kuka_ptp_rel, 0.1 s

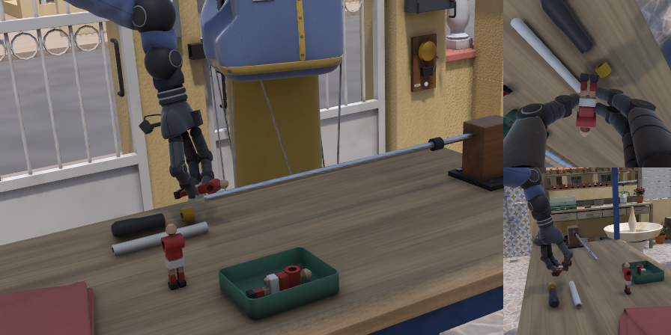R joints 99 47 -110 94 -63 3 -20, 863 -315 893, 17 15 -97, -91 40 -10, 23, tips 0 -23 176, 15 22 177, -15 22 178. Torso joints 693. Camera 2247 -328 1378, -95 9 -31, 12 99 -7

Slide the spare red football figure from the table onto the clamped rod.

PTP_REL {A1 -0.39, A2 0.29, A3 0.82, A4 -1.29, A5 0.18, A6 -0.76, A7 4.53}
GRIP(8.5)
